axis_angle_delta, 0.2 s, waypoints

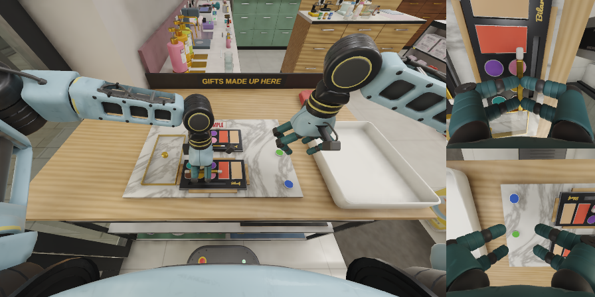R 376 -199 157, 0 0 -100, 0 100 0, 37, tips 19 -27 111, 19 27 111, -19 27 111, -19 -26 111. L 363 63 49, -13 4 -99, -99 -1 13, 0, tips 19 7 109, 19 -9 109, -19 -8 109, -19 7 109. Base. Head 0 52. Camera 128 -1 481, 61 0 -79, 0 -100 0

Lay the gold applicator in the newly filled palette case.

right position: 0.0 0.0 0.0; rotation: -0.96 -0.27 -0.03 0.1; gripper: 3.7; thumb: 0.0 0.0 0.0; index: 0.0 0.0 0.0; middle: 0.0 0.0 0.0; ring: 0.0 0.0 0.0
left position: -2.9 -1.1 -1.1; rotation: 0.03 1.00 0.00 1.6; thumb: 0.0 -0.4 -0.2; index: 0.0 0.4 -0.3; middle: 0.0 0.4 -0.3; ring: 0.0 -0.3 -0.2
